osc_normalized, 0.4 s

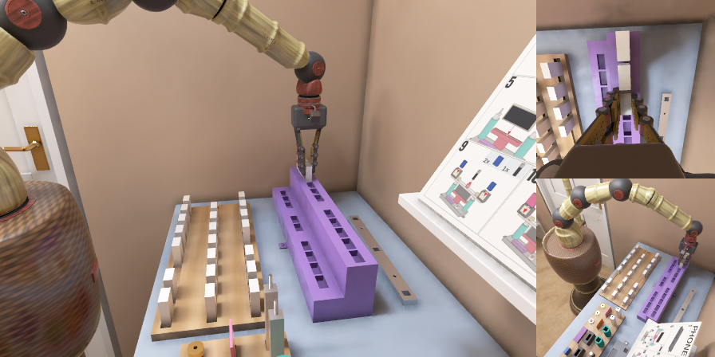R 782 121 967, 0 1 -100, 98 -18 0, 17. Base. Camera 395 -714 1303, 28 88 -38, 95 -31 -2

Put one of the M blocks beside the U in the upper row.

[0.002, -0.001, -0.012, -0.002, 0.004, 0.001, 0.51, 0.000, 0.000, 0.000]
